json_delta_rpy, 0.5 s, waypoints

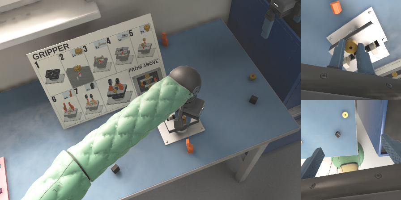R 669 -213 288, 0 0 -100, 0 -100 0, 110. L 630 151 108, 0 0 -100, 82 57 0, 22. Camera 258 396 969, 49 -19 -85, -48 -87 -8

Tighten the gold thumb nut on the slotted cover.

{"right": {"position": {"x": -0.2, "y": -0.5, "z": 0.0}}, "left": {"position": {"x": 1.3, "y": -0.4, "z": -0.5}, "rotation": {"roll": 0.0, "pitch": -0.3, "yaw": 0.3}, "grip": 0.34}}
